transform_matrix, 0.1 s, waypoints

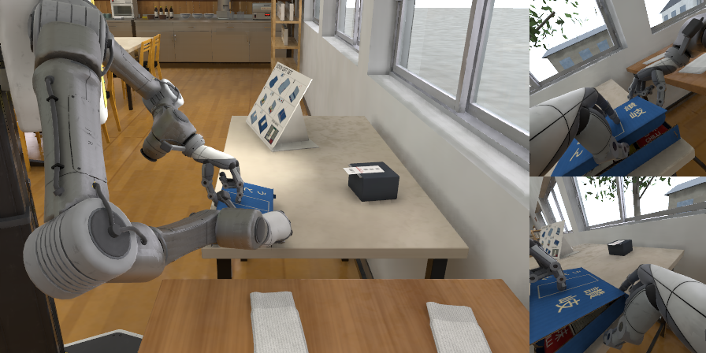R 421 -234 30, 4 70 -71, 99 5 10, 50, tips 11 6 134, 16 96 136, 7 47 80, -10 44 71. L 384 -110 77, 7 -29 -95, -83 51 -21, 23, tips 14 -23 134, 17 -78 135, 7 -47 76, -10 -44 67. Base. Camera 25 -1089 573, 39 83 -39, 90 -43 0
right matrix: -0.103 0.994 0.038 0.421 0.712 0.047 0.700 -0.234 0.694 0.099 -0.713 0.030; gripper: 0.050; thumb: 0.011 0.006 0.134; index: 0.016 0.096 0.136; middle: 0.007 0.047 0.080; ring: -0.010 0.044 0.071
left matrix: -0.549 -0.833 0.065 0.384 -0.809 0.510 -0.293 -0.110 0.210 -0.214 -0.954 0.077; gripper: 0.023; thumb: 0.014 -0.023 0.134; index: 0.017 -0.078 0.135; middle: 0.007 -0.047 0.076; ring: -0.010 -0.044 0.067
base: 0.000 0.000 0.000

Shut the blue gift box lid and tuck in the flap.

right matrix: -0.111 0.993 0.038 0.421 0.715 0.053 0.697 -0.233 0.690 0.105 -0.716 0.031; middle: 0.007 0.047 0.081
left matrix: -0.553 -0.831 0.055 0.384 -0.807 0.518 -0.283 -0.110 0.207 -0.201 -0.958 0.075; gripper: 0.009; thumb: 0.014 -0.027 0.134; index: 0.017 -0.074 0.135; middle: 0.007 -0.047 0.074; ring: -0.010 -0.044 0.064
